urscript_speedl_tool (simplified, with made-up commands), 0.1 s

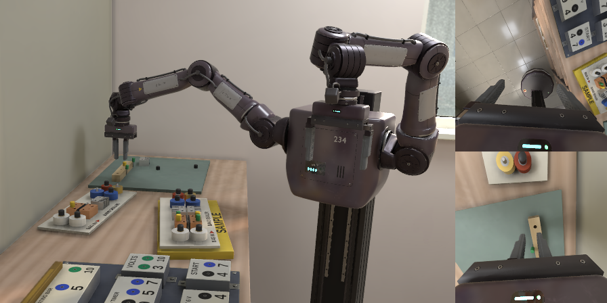R -381 454 1845, 0 100 -1, -99 0 13, 23. L 245 242 1050, 0 100 0, -86 0 51, 110. Base. Camera 560, 1 22 98, 100 -5 0

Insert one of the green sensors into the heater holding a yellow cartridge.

right: speedl(in_tool([-0.190, -0.013, 0.051, 0.05, 0.03, -0.27]), a=5)
right: rq_move(201)
left: speedl(in_tool([-0.003, -0.001, 0.000, 0.00, 0.00, 0.00]), a=5)
left: rq_move(0)
set_base([0.000, 0.000, 0.00])
